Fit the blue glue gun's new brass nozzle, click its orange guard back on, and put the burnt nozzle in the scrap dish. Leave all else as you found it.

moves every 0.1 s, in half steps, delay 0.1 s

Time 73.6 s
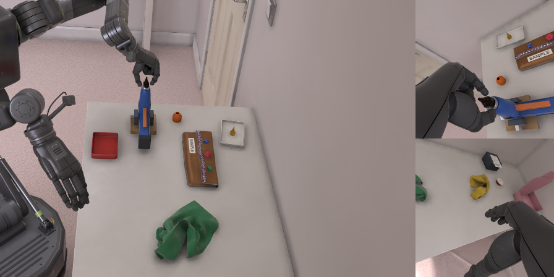C542 R446754479500600500577500436096t515488623i521606624m504606625r487607622l472604602e354732478 L483781626499600500404499473015t515474624i515431625m507456566r490459559l478459554e445740697

L498498500500618498500m500501506r500500504l500500503e416536552
L498498502500614498500l500500502
L498494500498610500500m499500502r500500502
L498498500498610500500m499500502l501500501
L500498500498610500500l501500501
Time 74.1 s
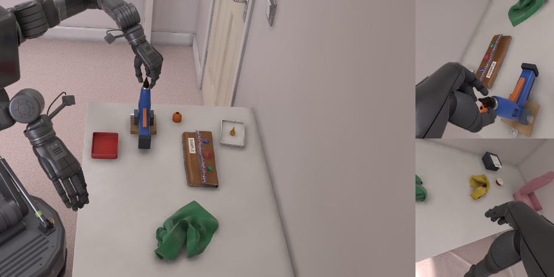C542 R446754478500600500577500436096t515488623i521606624m504606625r487607622l472604602e354732478 L483781627500600501423499564015t515474624i515432625m506457573r490460565l478460558e427750709

L500498498500614500500
L500496498500618500500l500501501
L498498498500622500500
L498498498500626500500
L496498498500628500500
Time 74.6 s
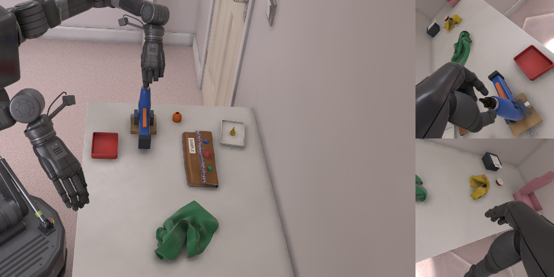C542 R446754479500600500577500436096t515488623i521606624m504606625r487607622l472604602e354732478 L483781627500600501506499600015t515474624i516432625m506457574r490460566l479461559e435745705

L498496498500628500500
Re502502500 L498498498500626500500e576452422
L498498498500626500500
L496496500500626500500e558452418
L496498500500626500500
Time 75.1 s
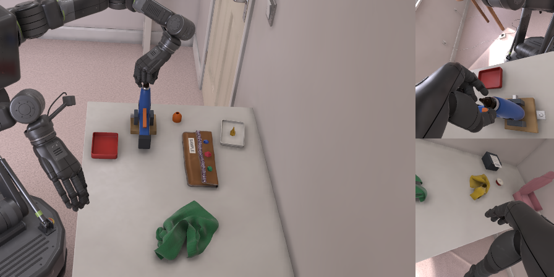C542 R446754478500600500577500436096t515488623i521606624m504606625r487607622l472604602e354733478 L483781627500600500589500545015t515474624i516432625m506457574r490460566l478461559e453734688

L498496500500626500500e538462430
L498498500500626500500e526452440
L496498498500628500500e514436448
L496496500500620500500e504442464
L496498500500584500500
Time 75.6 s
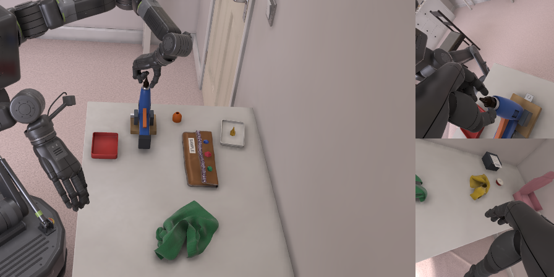C542 R446754478500600500577500436096t515488623i521606624m504606625r487607622l472604602e354733477 L483781627500600500578500437015t515474624i516432625m506457574r490460566l478461559e461720671

L498496500500540500500
hold
hold
hold
Lt500496500i500505500
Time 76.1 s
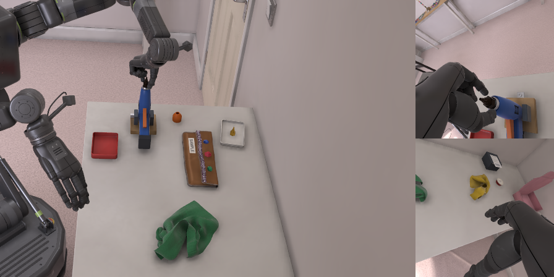C542 R446754479500600500577500436096t515488623i521606624m504606625r487607622l472604602e354733478 L483781627499600500558500419015t515474624i516432625m506457574r490460566l478461559e461719670

hold
L496498500500498500500i500505500
L498498500500494500500t500497501i500505500
L498498500500484500500i500506500
L498498500500470498500t500496500i500501500
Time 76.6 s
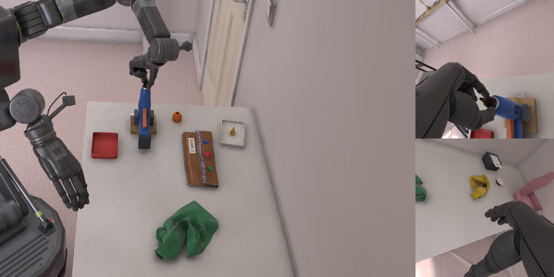C542 R446754478500600500577500436096t515488623i521606624m504606625r487607622l472604602e354733478 L483781627499600500559500420008t515470624i516437626m506457574r490460566l478461559e461719670

L496498500500446498500t500494499e498502506
L498498500500422500500t500496499i500506499
L498498500500398500500t501492498i501512497m500500498r500500498l501500499
L498498500500386500500t502487496i502517495m500500497r500500497l501500497
L496498500500378500500t502485495i503518493m500500497r500500497e476550562
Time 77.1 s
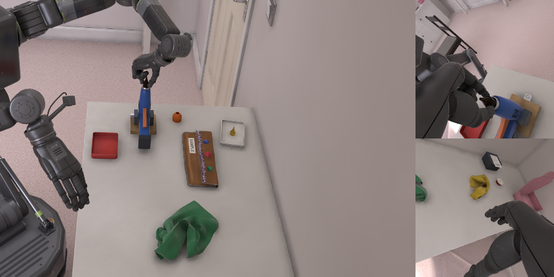C542 R446754478500600500577500436096t515488623i521606624m504606625r487607622l472604602e354733478 L483781627500600500591500458005t514467625i515438626m506457574r490460566l479461559e460721673

L498498500500374500500i503517494m500500497r500500497l501500497
L498498500500374500500t502485495m500500497r500500497
L498496500500376498500m500500497r500500497l501499498
L496496500500376498500m500500497r500500497l500500498
L496496500500374500500
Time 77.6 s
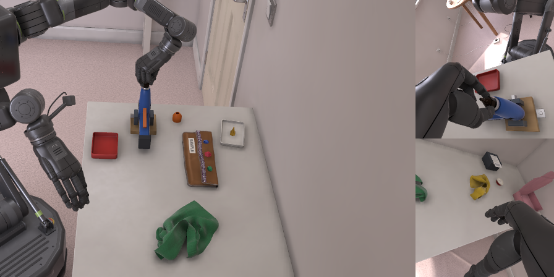C542 R446754478500600500577500436096t515488623i521606624m504606625r487607622l472604602e354732478 L483781627500600500578500563004t514467624i516440626m506456569r490460560l479461555e448736694

L496496500500374500500t503485495m500500497r500499497l500500498
L496496500500374500500
L496498500500378498500m500500497l500499499e426562546
L496498500500378498500
L496496500500382498500m500499498r500499499l500499499e450536524
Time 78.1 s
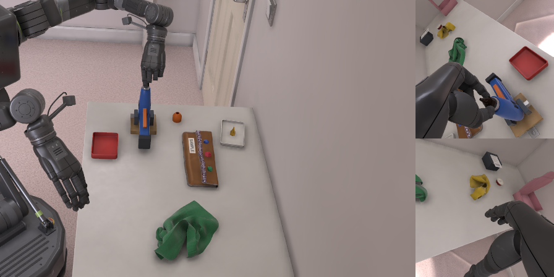C542 R446754478500600500577500436096t515488623i521606624m504606625r487607622l472604602e354733478 L483781627499600500495500600005t514467624i516440626m506456565r490459557l479460552e434748705

L494496498500384500500
L494496498502386500500e492500506
L494498498502388500500t504485495m500500499r499499499l500499499
L496498496502386498500
L496496496502382498500
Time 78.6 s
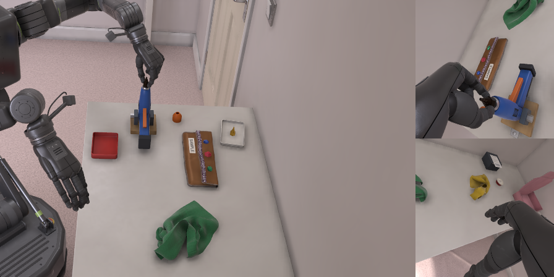C542 R446754479500600500577500436096t515488623i521606624m504606625r487607622l472604602e354733478 L483781627499600499416499554005t514467624i516439626m506455563r490458556l478459551e428752708

L496496496502378500500
L496496496504376500500
L496496496504376500500e600426406
L496496496504374500500e590426400
L496498496504376500500e572412402
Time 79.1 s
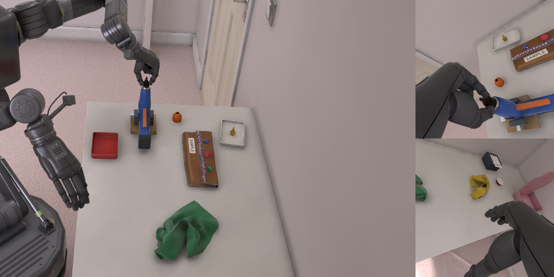C542 R446754479500600500577500436096t515488623i521606624m504606625r487607622l472604602e354733478 L483781627499600499409499459005t514467624i516439626m506455563r490458556l478458551e447738695

L498496496504378500500e554410406
L498494498504396500500e534422422
L498494498504436500500
L498496498502474500500
L498496500
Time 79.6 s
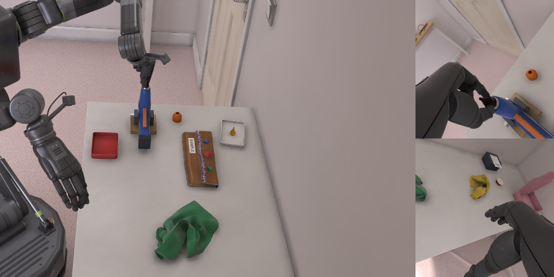C542 R446754478500600500577500436096t515488623i521606624m504606625r487607622l472604602e354733478 L483781627500600500475500403004t515466624i516439626m506455563r490458556l478458551e458721676

hold
Lt503489497i502515495r500499500
L498496498502510500500t501495499i501506498
L498496498502524500500t499500500i500499500r500501500
L498496498500550500500t500501500i500499500r500501500
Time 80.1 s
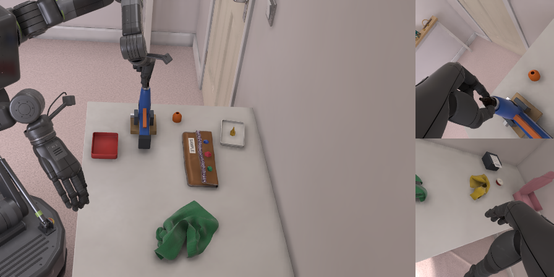C542 R446754478500600500577500436096t515488623i521606624m504606625r487607622l472604602e354733478 L483781627500600500474500403005t515467624i515439626m506455563r490457556l478458550e458721676

L498496500500576500500t500502500i500499500
L496498500500600500500t500502500i500499500
L496498500500614500500t500504500i500496500m500500501l500500501
L496498500500622500500t500506500i500494499m500500502r500501502l500501503
L496498500500626500500i500496499m500501507r500501506l501503504
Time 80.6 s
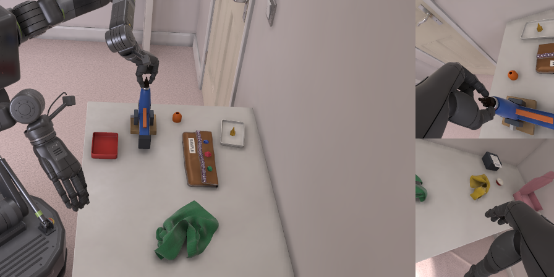C542 R446754478500600500577500436096t515488623i521606624m504606625r487607622l472604602e354733478 L483781627499600499416499446012t514471624i515433626m506455563r490458556l478459551e448735694

L496498500500624498500t501502500i500499499m500501505r500501505l500501504e404596582
L498498500500624498500i500501500m500501504l501500503
L498496502500618498500m500500502r500500502l501500502e414534554
L498496500500616498500m500500502r500500502
L498496500500612500500i500501500m500500502r500500502l500500502
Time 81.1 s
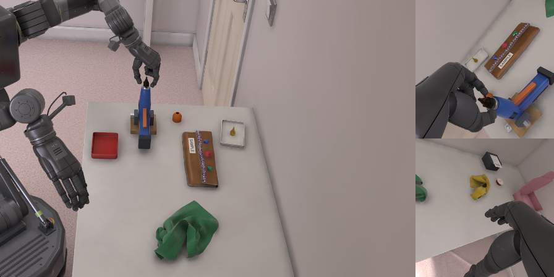C542 R446754479500600500577500436096t515488623i521606624m504606625r487607622l472604602e354733478 L483781627499600500406499533015t515474624i515431626m506457569r490459562l479460556e431750706

L500498500498610500500m500500502r500500502l500500502
L500498500498610502500m500500502r500500502
L500498498498614500500m500500502r500500502l500500502e532490484
L498498498500618500500m500500502
L498498498500622500500
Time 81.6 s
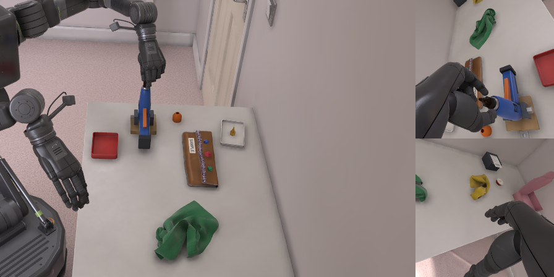C542 R446754479500600500577500436096t515488623i521606624m504606625r487607622l472604602e354733478 L483781627500600500478500598015t515474624i515431626m506457573r490459565l478461559e432748706

L498498498500626500500m500499501l501500500
L498498498498628500500m500499501
L498496498498628500500
L498496498500626500500
L496498498500626500500e566456416
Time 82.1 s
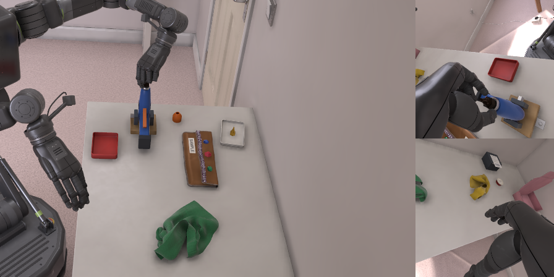C542 R446754478500600500577500436096t515488623i521606624m504606625r487607622l472604602e354733478 L483781627500600500572500569015t515474624i515432626m506456574r490459566l479461559e450736691

L496498498500626500500
L496498500500626498500e544460428
L498498500500626498500e536458432
L498496500500626498500e524444440
L498496500502626500500e514438448
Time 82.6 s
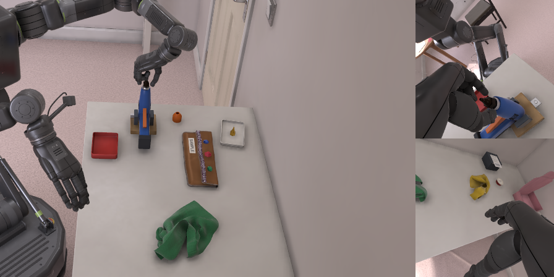C542 R446754478500600500577500436096t515488623i521606624m504606625r487607622l472604602e354733478 L483781627500600500598500482015t515474624i515432626m506456574r490459566l479461559e460729677

L496496500502618500500e504444464
L496498500500580500500
L496498500500538500500
hold
L498498500500500500500
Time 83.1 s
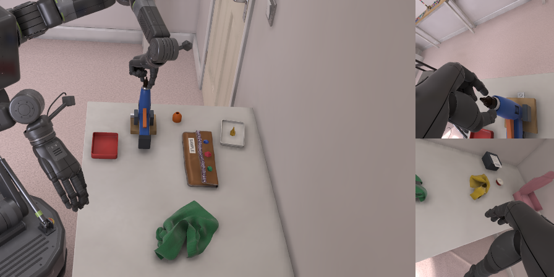C542 R446754478500600500577500436096t515488623i521606624m504606625r487607622l472604602e354733478 L483781627500600500558500419015t515474624i515432626m506456574r490459566l479461559e461719670

hold
Lt500496500i500506500
L498498498500498500500
Lt500496500i500506500
L498498500500496500500t499496500i500506500
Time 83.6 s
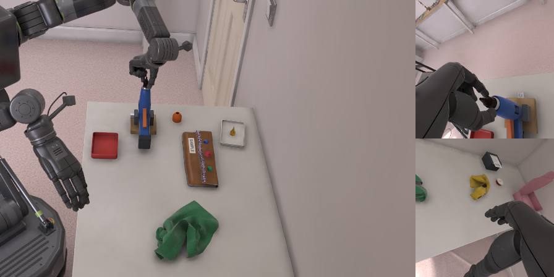C542 R446754478500600500577500436096t515488623i521606624m504606625r487607622l472604602e354733478 L483781627500600500558500419009t515471624i515437626m506456574r490459566l479461559e461719670

L498496500500490500500i500501499
L498496500500478500500t500496500i500501499
L498498498500458500500t501498499i501506498e500502502
L498498498500434498500t501493498i502512497m500500498r500500498l500500499
L496498500500412498500t502488496i503517495m500500497r500500497l500500497
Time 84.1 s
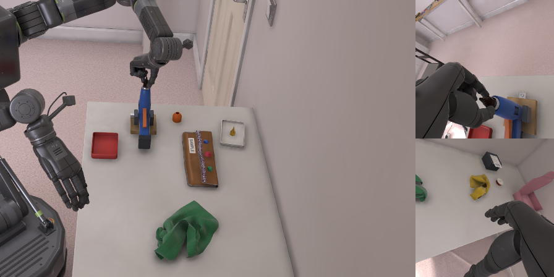C542 R446754478500600500577500436096t515488623i521606624m504606625r487607622l472604602e354733478 L483781627499600500569501428006t515468624i515438625m506456574r490459566l479461559e461719670

L498496500500394498500t502488496i503518495m500500497
L498498498500384500500t502487496i502516495m500500497r500500497l501500497
L498498500498378500500m500500497r500500497e472550566
L498498500498378500500m500500497l501499498
L498498500498378500500m500500497r500500497l500500498
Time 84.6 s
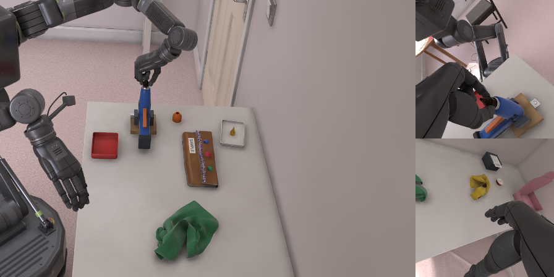C542 R446754478500600500577500436096t515488623i521606624m504606625r487607622l472604602e354733478 L483781627500600501600500504005t516468624i516440626m506456570r490459561l479461555e458726679

L498496500500378500500
L498498500500378500500m500500497r500499497l500500498
L498498500500380500500
L496498500500380500500m500500497l500499498
L496496500500380500500r500499499
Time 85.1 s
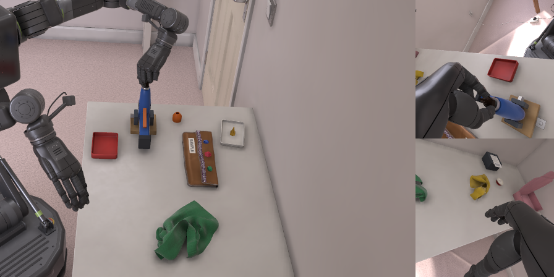C542 R446754478500600500577500436096t515488623i521606624m504606625r487607622l472604602e354733478 L483781627500600500550500587005t515468624i516440626m507456565r490459558l479460553e444740698

L496498500500378500500e426562544
L496498500500380500500
L496498498500382500500m500499499r499499499l500499499
L496498498502384500500e478512510
L496498498502386500500
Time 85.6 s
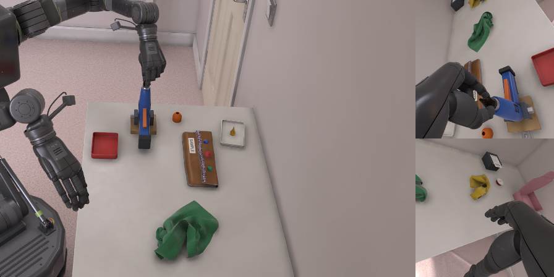C542 R446754479500600500577500436096t515488623i521606624m504606625r487607622l472604602e354732478 L483781627500600500447500585005t514468624i516440626m507455563r490457556l478459551e427753708

L496498498500388500500
L496498498500388500500
L496498498502384500500
L496498498502380502500
L496498498502380502500
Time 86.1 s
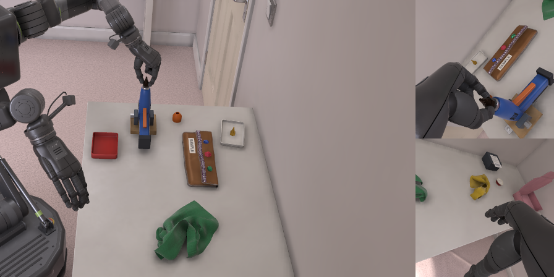C542 R446754479500600500577500436096t515488623i521606624m504606625r487607622l472604602e354733478 L483780627500600499400500507005t514468624i516440626m507455563r490457556l478458550e438744703

L496498498502380502500
L496498498504378502500t505486496e588428402
L496498496504378502500e574418402
L496496498504390502500e550412414
L498492498504426502500
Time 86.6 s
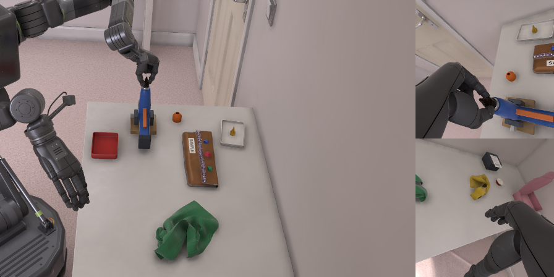C542 R446754479500600500577500436096t515488623i521606624m504606625r487607622l472604602e354733478 L483781627500600498438499421005t514467624i515439626m507455563r490457556l478458550e456727683

L498488500504464502500e510462472
hold
hold
L496496500t501488496
L496496500
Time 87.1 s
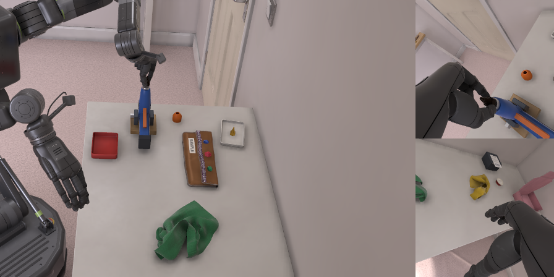C542 R446754478500600500577500436096t515488623i521606624m504606625r487607622l472604602e354733478 L483779627500600499459500409005t518467624i515439626m507455563r490457556l478458550e457722679

hold
hold
Lt499486496
L496496502
hold
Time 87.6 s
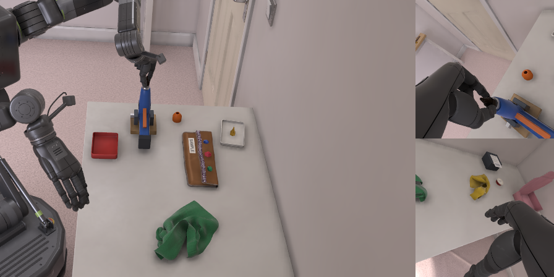C542 R446754478500600500577500436096t515488623i521606624m504606625r487607622l472604602e354733478 L483779627500600500459500409005t517468624i516440626m507455563r490457556l478458550e457722679

hold
hold
L496476498e496480498
L490454492e492458494
L478444476500504498500e494446484
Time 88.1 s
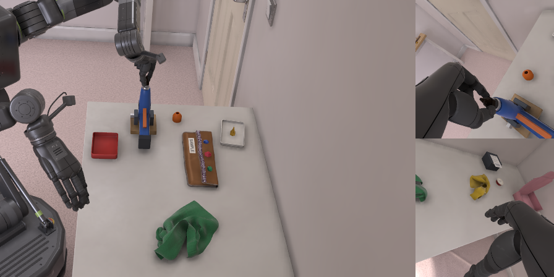C542 R446754478500600500577500436096t515488623i521606624m504606625r487607622l472604602e354733478 L483777627500600500459500409005t516468624i515440626m507455563r490457556l478458550e456719679

L460460460500510500500
L446498442500518500500
L438532432500524500500
L436558430500530500500
L436570432500534502500e526484418
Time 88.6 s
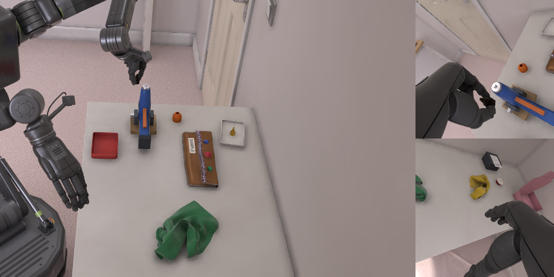C542 R446754478500600500577500436096t515488623i521606624m504606625r487607622l472604602e354733478 L474774617500600500450500414005t516468624i516440626m507455563r490457556l478458550e458712671

L438578436500536502500
L442580440500536500500
L446588444498536500500
L452592450498534500500
L462596460498528500500e528564424
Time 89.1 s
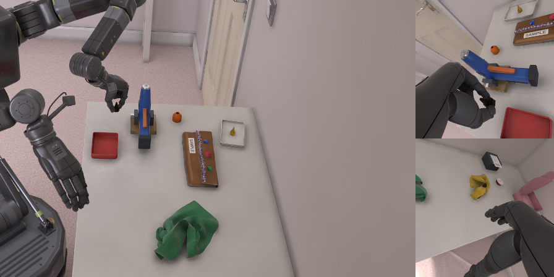C542 R446754478500600500577500436096t515488623i521606624m504606625r487607622l472604602e354733478 L460793602500600501427501432005t516468624i516440626m507455563r490457556l478458550e465712649

L470598468498522500500e526586438
Re500502500 L480586480498514502500e520590464
L488566492e510566478
L494536498500502500500e506534490
hold
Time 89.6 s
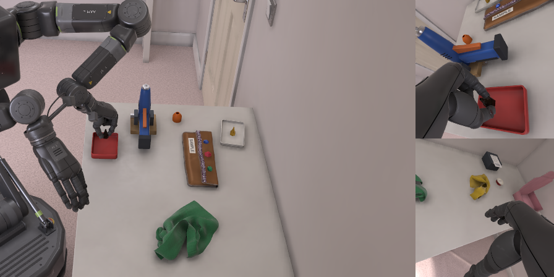C542 R446754478500600500577500436096t515488623i521606624m504606625r487607622l472604602e354733478 L454814595499600500417500444005t516468624i516440626m507455563r490457556l478458550e470728636

hold
hold
hold
hold
L500498502
L502498500
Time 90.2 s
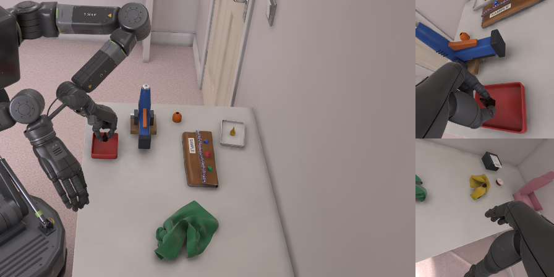C542 R446754478500600500577500436096t515488623i521606624m504606625r487607622l472604602e354733478 L454816595500600500417500445005t516468624i516440626m507455563r490457556l478458550e470730635

hold
L500498500
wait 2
L498512500e504520506
L498526500e504540506
L498536502e504546504
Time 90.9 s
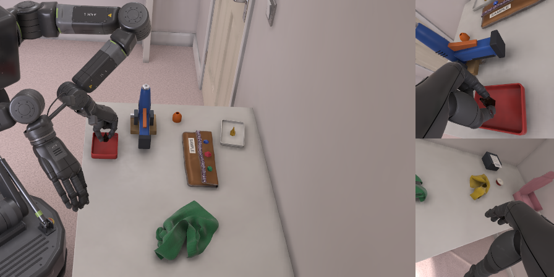C542 R446754478500600500577500436096t515488623i521606624m504606625r487607622l472604602e354733478 L454817595500600500417500445005t516468624i516440626m507455563r490457556l478458550e471731636

L498534502e502542502
L498528500t500486495e502534504
L498518500e500528506
L498508500e500516504
hold
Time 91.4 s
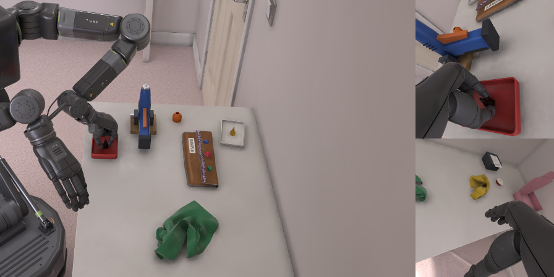C542 R446754478500600500577500436096t515488623i521606624m504606625r487607622l472604602e354732478 L454825595500600501417500445005t515468624i516440626m507455563r490457556l478458550e471741637

hold
hold
hold
Lt500493498i501507498
L498500502t500499500i500500501
L498498502t500501500i500499500
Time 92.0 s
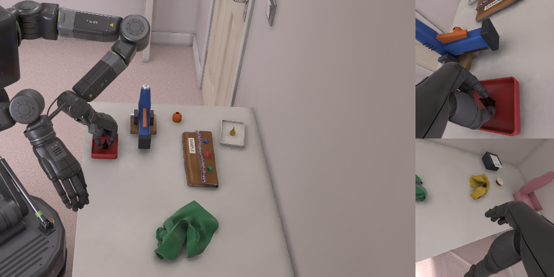C542 R446754478500600500577500436096t515488623i521606624m504606625r487607622l472604602e354733478 L454825595500600500417500444006t515468624i516440626m507455563r490457556l478458550e471741637

L498498502t500501500i500498500
L498496502t500501499i499497499
L498492502t500502500i499497500
L500472502t500508500i499490500m500502503r500501504l500501503
L502448502t500512501i500487500m500501503
